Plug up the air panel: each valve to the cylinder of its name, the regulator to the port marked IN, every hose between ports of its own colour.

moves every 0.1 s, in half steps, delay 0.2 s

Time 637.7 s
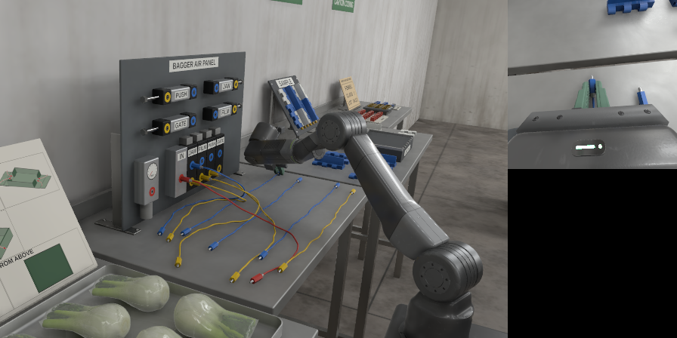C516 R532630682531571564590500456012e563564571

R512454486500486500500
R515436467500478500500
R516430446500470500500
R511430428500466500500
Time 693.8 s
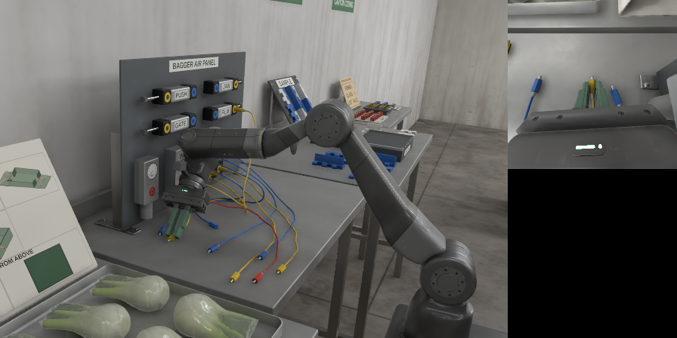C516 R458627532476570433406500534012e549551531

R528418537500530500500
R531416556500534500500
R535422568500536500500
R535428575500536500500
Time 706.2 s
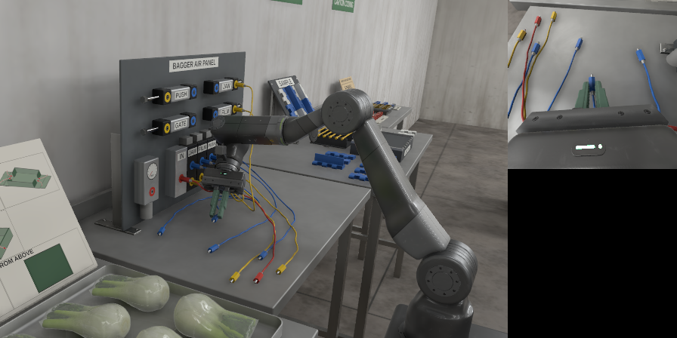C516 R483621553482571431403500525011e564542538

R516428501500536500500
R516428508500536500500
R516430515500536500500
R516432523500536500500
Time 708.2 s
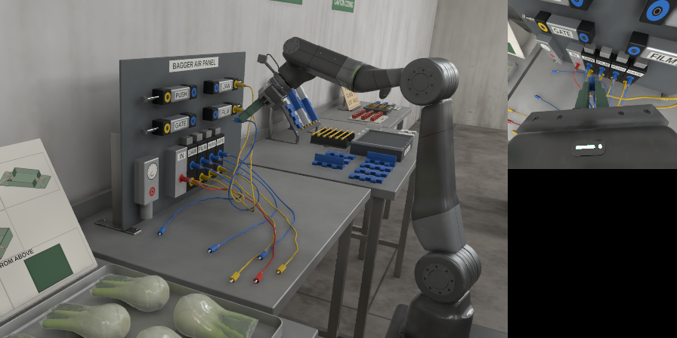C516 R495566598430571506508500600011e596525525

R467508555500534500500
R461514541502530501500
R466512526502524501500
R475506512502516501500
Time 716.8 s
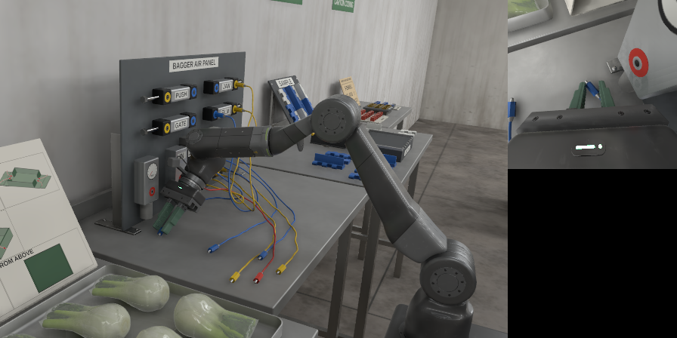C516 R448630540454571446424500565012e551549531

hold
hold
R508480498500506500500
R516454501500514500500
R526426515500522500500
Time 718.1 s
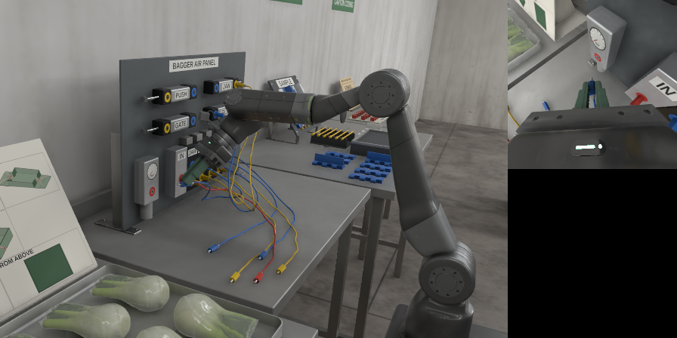C516 R464598558435570473462500592011e580530524

R543426566500536500500
R542426568500538500500
R541426569500538500500
R540428571502536501500
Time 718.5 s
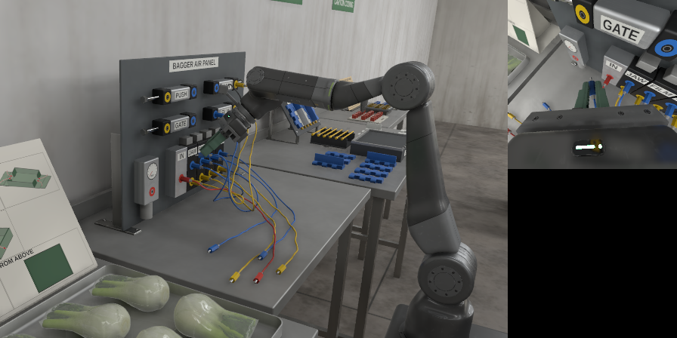C516 R473581572430571492488500599011e590526521

R538428573502536501500
R537428575500536500500
R536430576500536500500
R530432579500538500500
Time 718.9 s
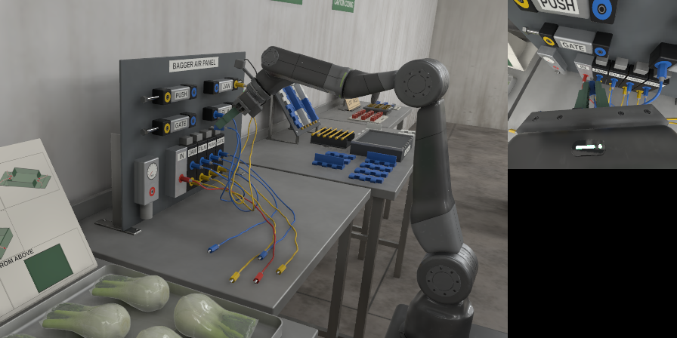C516 R482566588430571511516500599011e594525521

R524434580500536500500
R514442578503522499500
R501456572503510499500
R484480550
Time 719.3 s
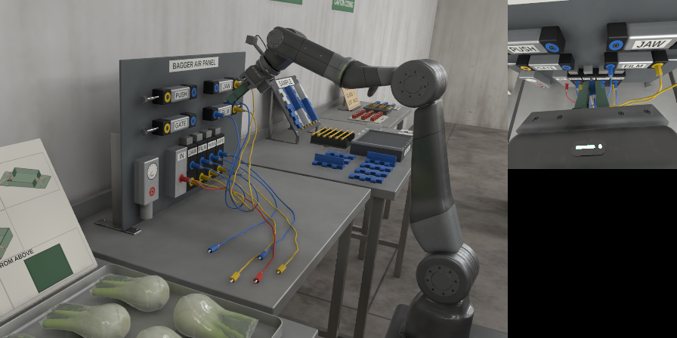C516 R488550608436571529542500591011e590527526

R475500527
R483504508
hold
hold
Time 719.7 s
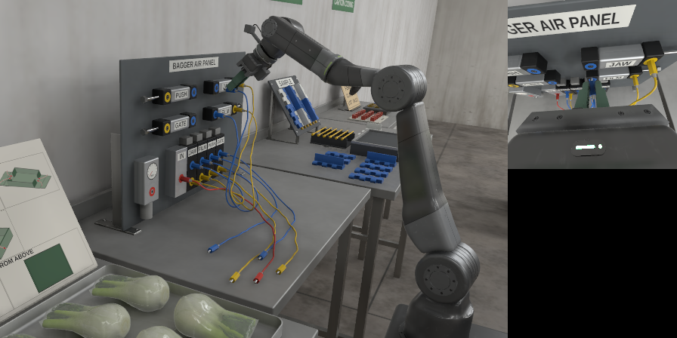C516 R484548616437571531543500590011e583531532

hold
hold
hold
hold
R502498497
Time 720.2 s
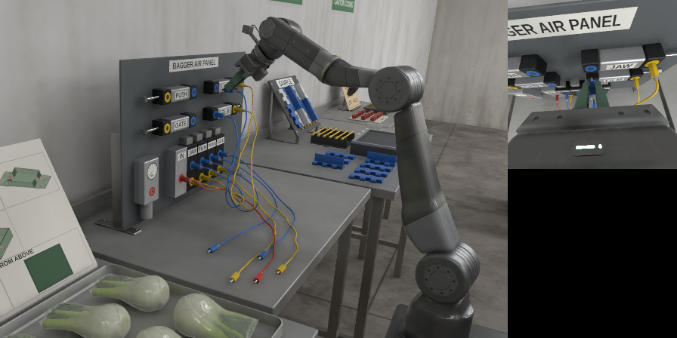C516 R484548615436571531543500590011e583530532

hold
R502498497
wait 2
R491496503500508500500
R483494508502514501500
R480498509
R487496506
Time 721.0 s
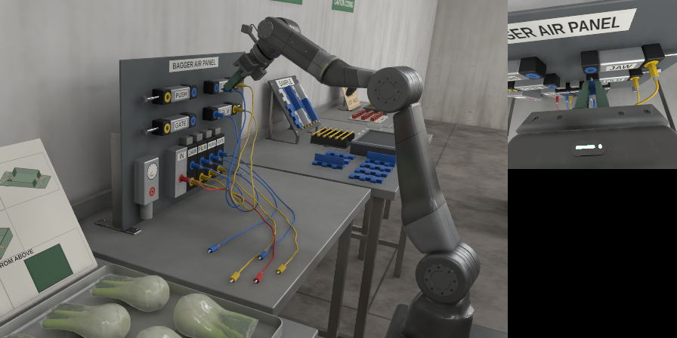C516 R482548616438571534548499588011e581531532

R487498506
R485498505
R481500507501500503500
R477500509501500506500
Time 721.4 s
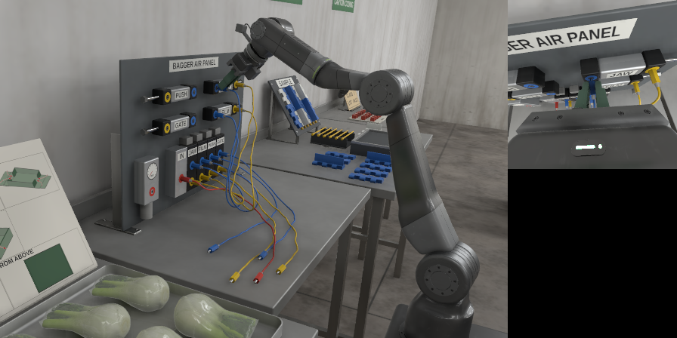C516 R479548618438571535549499587011e577533534

R473502511503500507500
R470502514505500508500
hold
hold
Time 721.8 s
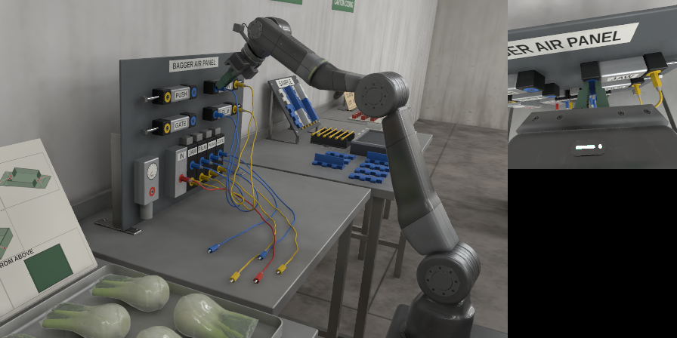C516 R478548619438571535549499587011e575535536

R484502506503502507500
R492500502502502504500
R498500499502500501500
R505500496500500500500
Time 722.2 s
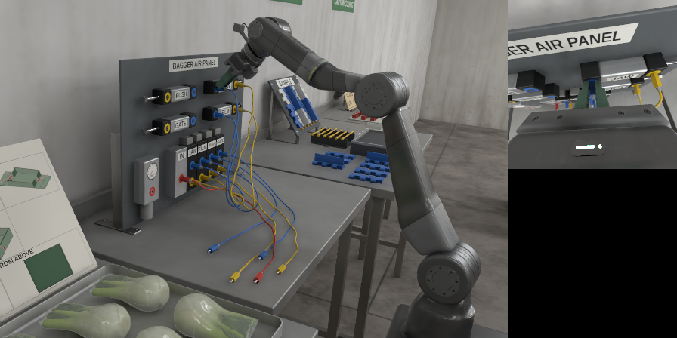C516 R478548619438570535549499587011e576535535

hold
hold
R503500495498500499513
hold
hold
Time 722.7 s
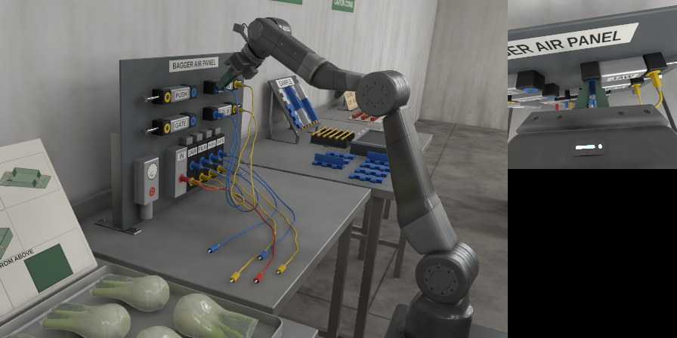C516 R478548619438570535549499587011e577534535

hold
R505494496500498500500
R517482485500494500500
R529472466500486500500
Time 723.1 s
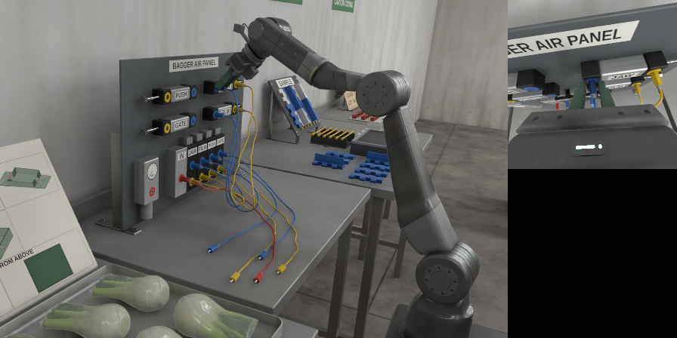C516 R478548618438571535549500587024e577534534

R528478432500476500500
R518496402500468500500
R511518388500464500500
R508534388500462500500
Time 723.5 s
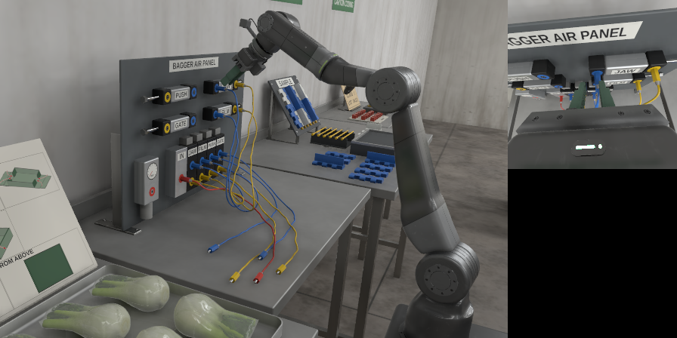C516 R483544608434571526537500593024e586528528

R508546393500462500500
R508554396498462499500
R509558398498462499500
R510562401500462500500
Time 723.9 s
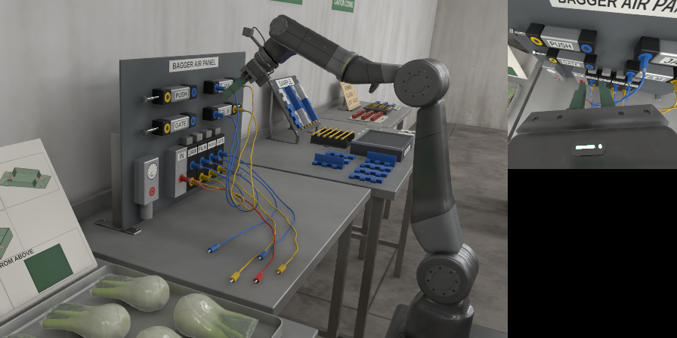C516 R484552584429570507509499600024e597524519

R512564405500464500500
R513566406498462499500
R515566407498462499500
R515568407500462500500
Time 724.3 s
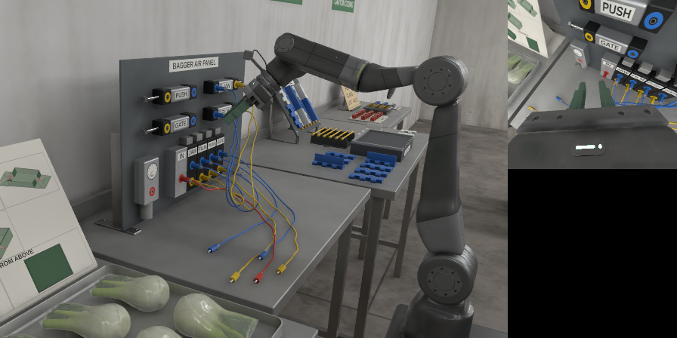C516 R486568560431570484478499597024e602522514

R516566406500462500500
R516566406499462497500
R518564407499464497500
R519564405500464500500
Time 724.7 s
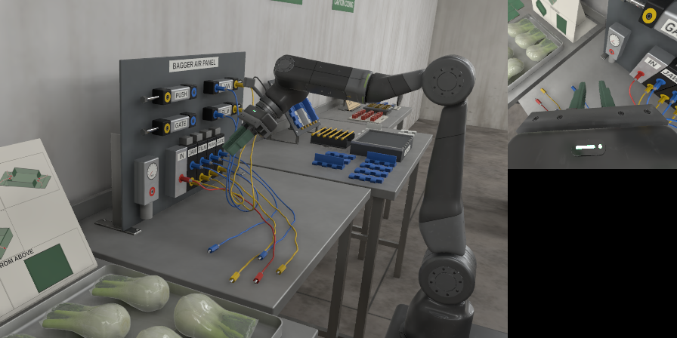C516 R489581542437570468454499589024e604522512

R522562404500462500500
R521562406498462499500
R519562405498462499500
R519560405500464500500
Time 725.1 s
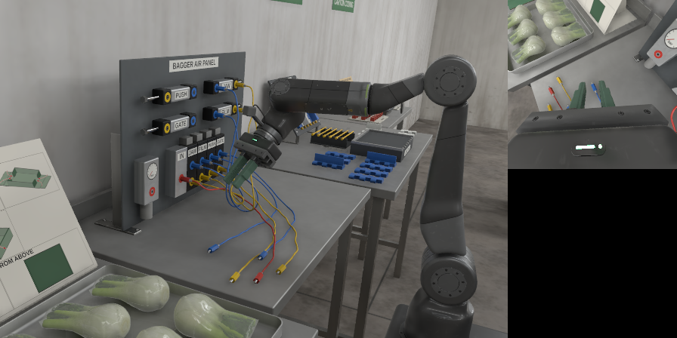C516 R493597519450571450429500570024e602522510

R519560405500464500500
R518560407500464500500
R514562416500466500500
R510562430500470500500
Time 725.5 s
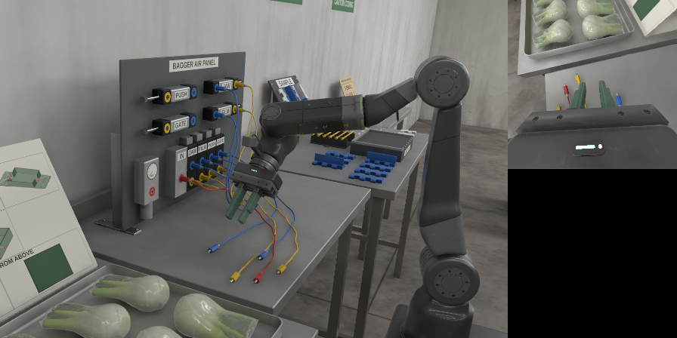C516 R497611498466571438412500548024e595523509

R505554453498482499500
R501540477
R500520493
R501506498
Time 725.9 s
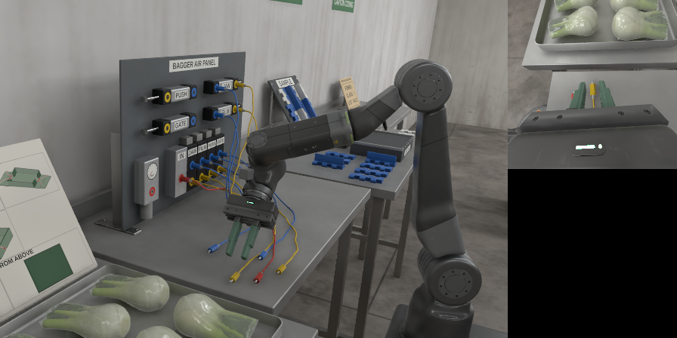C516 R498622487475571434406500535024e587526508

hold
hold
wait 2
R501498503
hold
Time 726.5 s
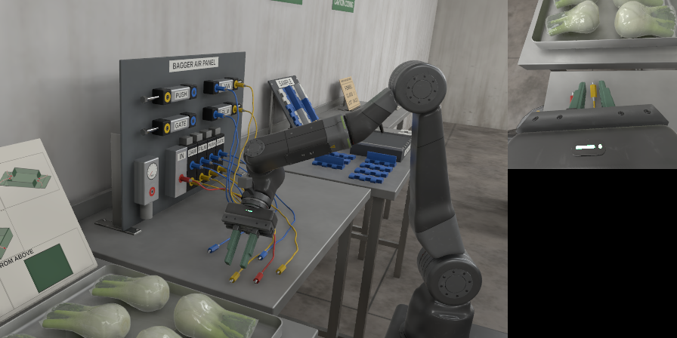C516 R498623487475571434407500535024e586526508

hold
hold
R503514502
R503528502
R503532502
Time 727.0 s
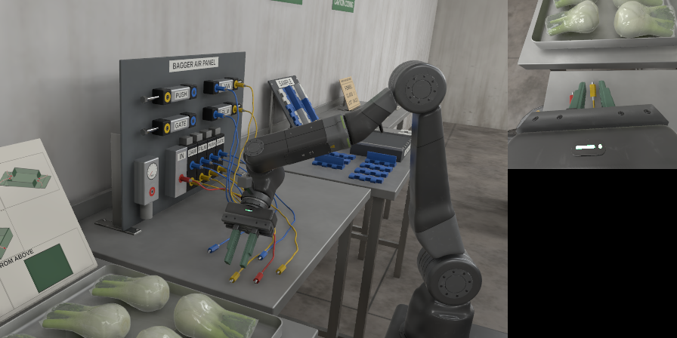C516 R498624487475571434407500535024e585526508

R502526501
R502516501
hold
hold
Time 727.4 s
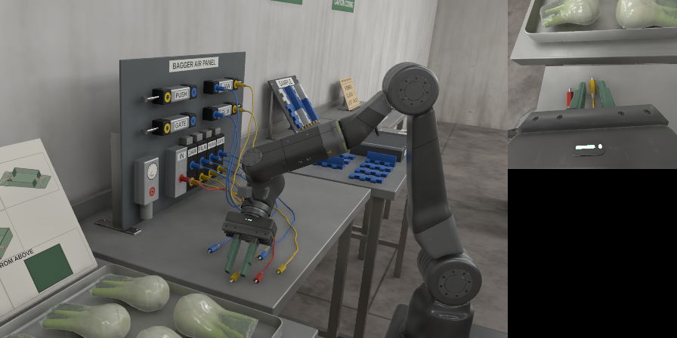C516 R498630488475571434407500535024e582527509

hold
R501498498500500500476
hold
hold
hold
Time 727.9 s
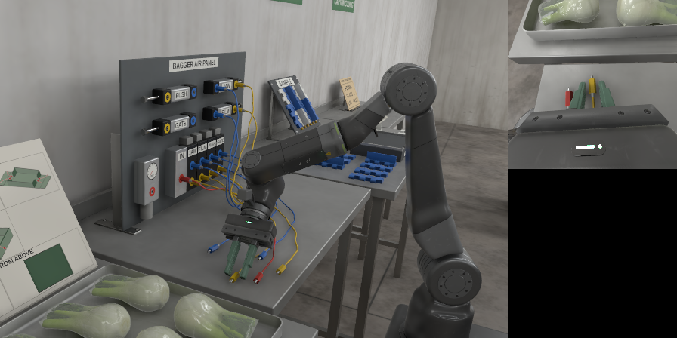C516 R498630487475571434407500536024e582527509

hold
hold
R499488502500504500500
R497470505500510500500
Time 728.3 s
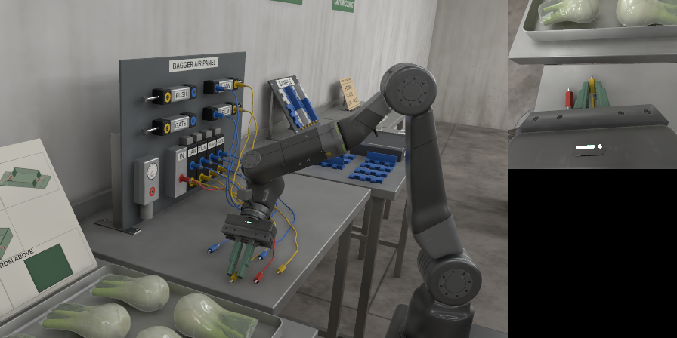C516 R498630487475571434407500536012e582527509

R482462512502516501500
R462466525502522501500
R450484532500526500500
R453514532499524502500
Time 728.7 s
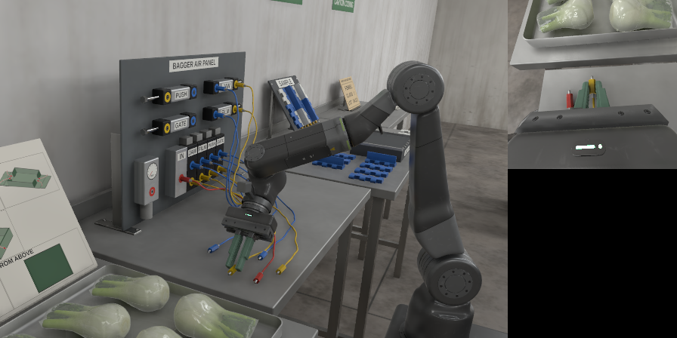C516 R495625489469571437410500544012e586526508

R467532521499520502500
R483534511500516500500
R495522504500510500500
R502510501
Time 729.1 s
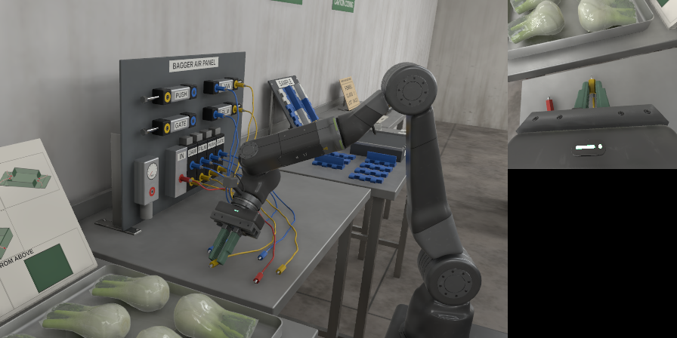C516 R486628495459571442419500558012e581528510

hold
hold
hold
R502498501500500500510
